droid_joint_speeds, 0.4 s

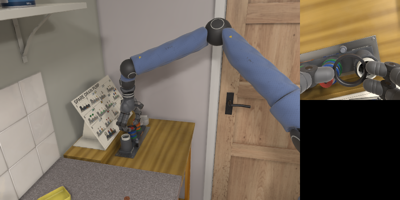R joints -26 128 1 87 -61 34 57, 669 -785 134, 0 0 -100, 66 75 0, 46, tips 0 -36 160, 15 33 161, -15 32 161. Torso joints 590. Base. Camera 701 365 795, -11 -91 -40, -99 14 -4

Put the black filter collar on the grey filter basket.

[-0.20, 0.04, 0.14, -0.05, 0.08, -0.01, 0.10, 0.79, 0.000, 0.000, 0.000, 0.000, 0.000, 0.000, 0.000, 0.000, 0.000, 0.000, 0.000, 0.000, 0.000]
